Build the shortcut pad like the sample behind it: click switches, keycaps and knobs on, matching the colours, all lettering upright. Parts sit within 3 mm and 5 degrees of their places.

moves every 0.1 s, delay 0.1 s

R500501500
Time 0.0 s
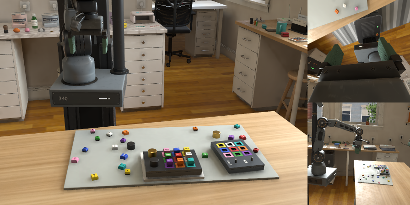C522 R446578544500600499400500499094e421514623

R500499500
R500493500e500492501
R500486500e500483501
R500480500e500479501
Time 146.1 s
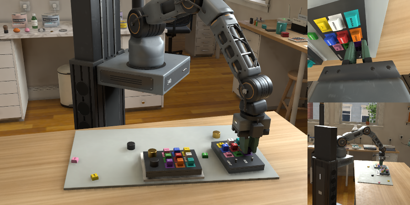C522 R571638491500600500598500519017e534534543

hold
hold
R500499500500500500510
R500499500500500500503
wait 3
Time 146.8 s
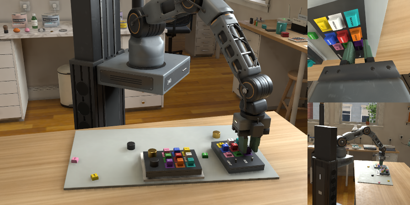C522 R571637491500600499598500519027e534534543

hold
hold
hold
R498493500
R493485499500502500510
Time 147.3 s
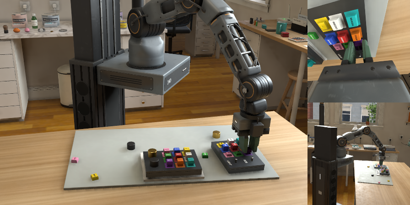C522 R571637491500600500598500519020e534533544

R476485499500510500500
R459491498500517500500
R447496497500522500500
R442499497500524500500
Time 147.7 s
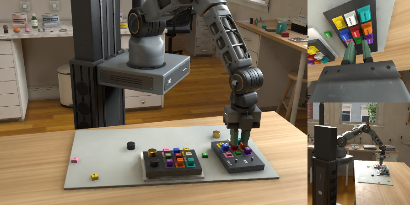C522 R558632490500600499600500501027e525524543

R440500497500525500500
R439501497500526500500
R439501497500525500500
R439501497500525501500
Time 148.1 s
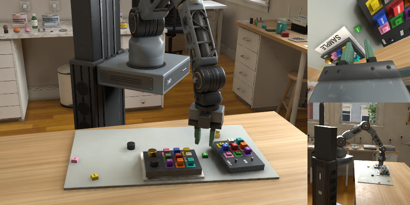C522 R531631489501600499593499462030e511518542

R439501497500525501500
R440501497500525501500
R439501497500525501500
R439501497500525500500
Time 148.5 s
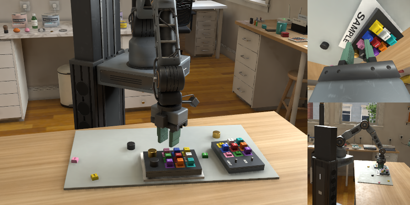C522 R504631488500600499571499430030e497516541

R440501497500525500500
R440501497500525501500
R439502497500525501500
R439502496500525500500
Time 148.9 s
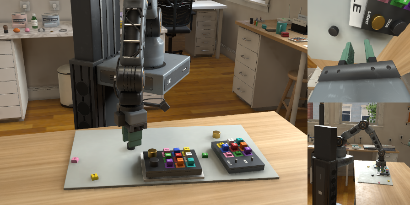C522 R477631487500600499539499408030e482517540

R440504496500525500500
R441507497500525501500
R448513498501521501500
R459517498500516500500
